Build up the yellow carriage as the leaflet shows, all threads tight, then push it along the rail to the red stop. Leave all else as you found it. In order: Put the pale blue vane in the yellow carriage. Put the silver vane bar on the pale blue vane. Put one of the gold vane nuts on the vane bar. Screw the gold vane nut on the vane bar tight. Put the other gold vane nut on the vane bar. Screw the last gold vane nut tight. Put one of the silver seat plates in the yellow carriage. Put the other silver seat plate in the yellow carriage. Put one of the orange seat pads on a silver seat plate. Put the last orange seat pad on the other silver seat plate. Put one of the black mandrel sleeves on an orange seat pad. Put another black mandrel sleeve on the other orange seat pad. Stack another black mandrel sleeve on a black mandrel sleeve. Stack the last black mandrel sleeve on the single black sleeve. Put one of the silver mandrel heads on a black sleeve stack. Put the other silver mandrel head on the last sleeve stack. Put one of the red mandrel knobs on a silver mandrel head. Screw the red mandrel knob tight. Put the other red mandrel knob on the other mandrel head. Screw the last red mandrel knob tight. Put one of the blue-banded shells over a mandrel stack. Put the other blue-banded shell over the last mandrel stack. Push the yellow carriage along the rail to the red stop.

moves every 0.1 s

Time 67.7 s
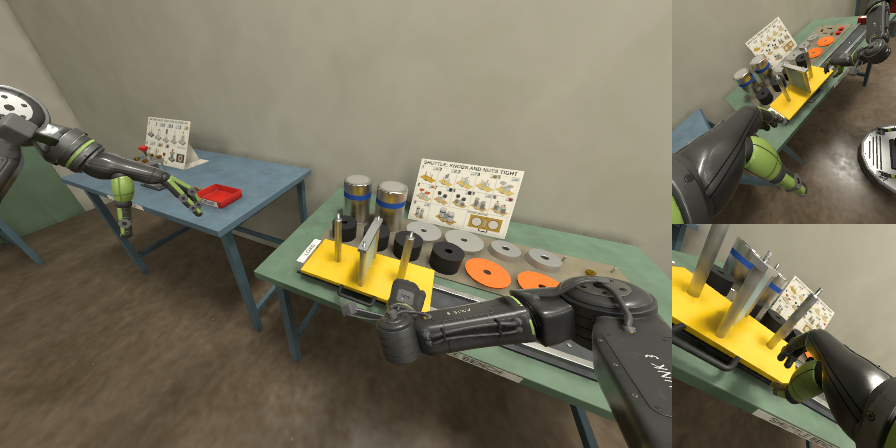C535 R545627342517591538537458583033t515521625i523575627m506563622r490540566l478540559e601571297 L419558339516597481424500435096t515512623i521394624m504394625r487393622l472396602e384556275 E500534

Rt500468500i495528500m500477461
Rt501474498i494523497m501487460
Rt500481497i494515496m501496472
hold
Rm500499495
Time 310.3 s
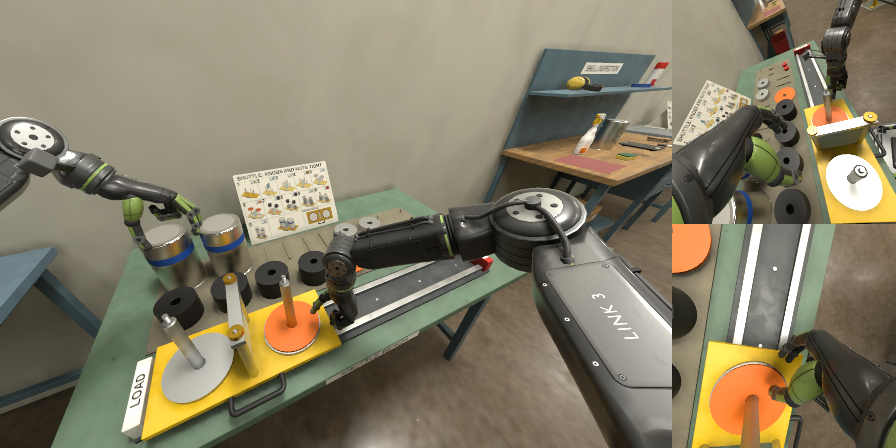C535 R498628335438579499579562501056t515512625i524583626m507583625r490541566l479539560e570542309 L418568339516597482423501436070t515496625i524411626m507411626r490460566l478461560e380551267 E500534

R518480500503493498500
R530490501504489497500
R540499502505486496500e527493492
R544504503506484496500e530494490
R544504503507483496500e530496489
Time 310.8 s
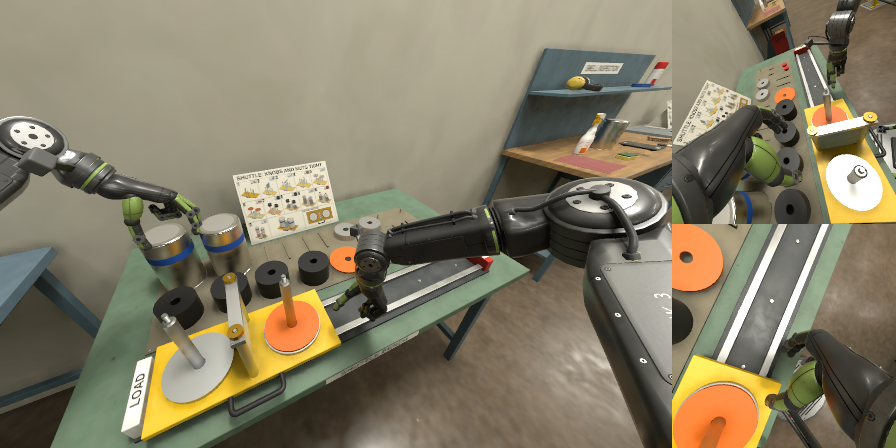C535 R517626336444583492579556526072t515503624i524590625m507590625r490541566l479539560e583536304 L418568339516597482423501436070t515496625i524411626m507411626r490460566l478461560e380551268 E500534

R543504502506484496500e530497488
R543504502506484496500e532504487
R544504502506484495500e535510485
R544504502506484495500e537514482
R544504503507484496500e537515479
